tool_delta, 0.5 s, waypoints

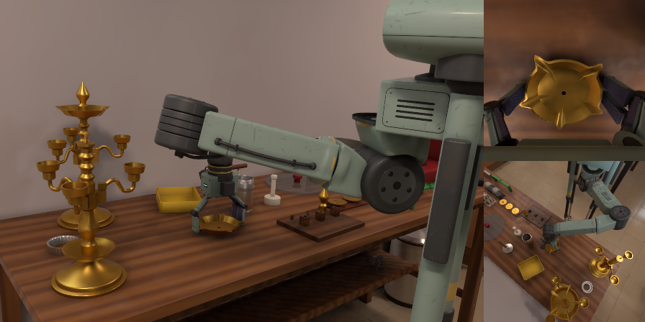R -38 463 1124, 0 100 0, 81 0 59, 120. Base. Camera 467, 1 24 97, 100 -6 0

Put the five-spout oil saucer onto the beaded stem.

R500500500500500500470 B500500500
